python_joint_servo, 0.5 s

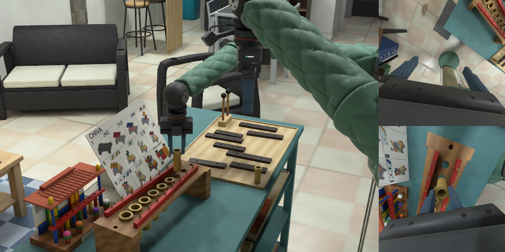R joints 92 44 -101 101 89 -81 143, 795 -204 234, 0 -1 -100, -100 -6 0, 31. L joints 119 62 -85 117 -63 110 -120, 590 320 635, 0 0 -100, 0 -100 0, 110. Torso joints 793. Base. Camera 644 1304 1003, 7 -91 -41, -100 -7 0
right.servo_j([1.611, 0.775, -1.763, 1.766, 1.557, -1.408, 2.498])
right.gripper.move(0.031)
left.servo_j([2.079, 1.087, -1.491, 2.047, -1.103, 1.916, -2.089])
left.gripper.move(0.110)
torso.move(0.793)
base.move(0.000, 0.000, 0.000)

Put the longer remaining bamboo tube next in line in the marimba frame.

right.servo_j([1.595, 0.773, -1.766, 1.764, 1.540, -1.392, 2.501])
right.gripper.move(0.000)
left.servo_j([2.078, 1.085, -1.484, 2.043, -1.101, 1.922, -2.088])
torso.move(0.790)
base.move(0.000, 0.000, 0.001)
